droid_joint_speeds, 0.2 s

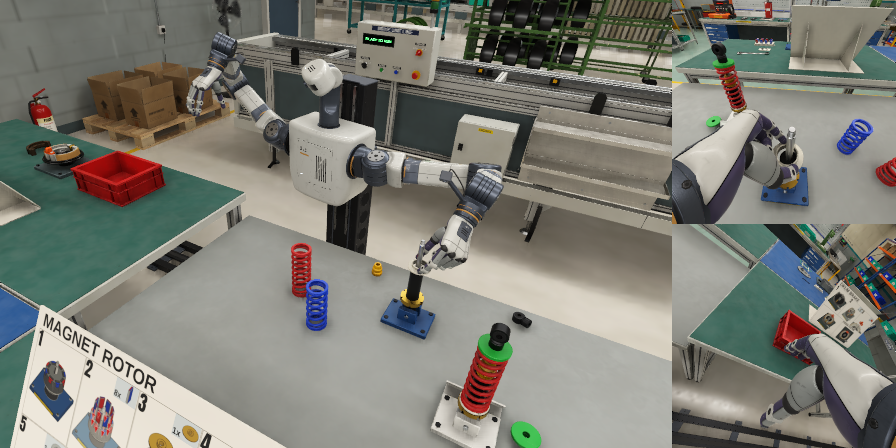R joints 39 113 21 120 -59 97 -144, 287 -349 319, 0 0 -100, 100 0 0, 96, tips 15 -12 123, 21 106 124, 4 106 125, -13 107 122, -28 104 102. L joints 72 108 -54 94 113 -61 31, 436 577 192, 31 -51 -80, -85 -52 0, 22, tips 16 -21 124, 15 -72 125, 6 -44 64, -10 -43 57, -22 -41 52. Torso joints 456. Base. Camera 1175 848 783, -68 -48 -55, -60 80 4

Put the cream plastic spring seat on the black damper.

[-0.01, 0.00, 0.00, 0.00, 0.00, -0.01, 0.00, 0.00, 0.000, 0.000, 0.000, 0.000, 0.000, 0.000, 0.000, 0.000, 0.000, 0.000, 0.000, 0.000, 0.000, 0.000, 0.000, -0.01, 0.00, -0.05, 0.03, -0.01, 0.06, 0.01, 0.93, 0.000, 0.000, 0.000, 0.000, 0.000, 0.000, 0.000, 0.000, 0.007, 0.000, 0.002, 0.005, 0.000, 0.000, 0.000, 0.000, 0.000, 0.000, 0.00]
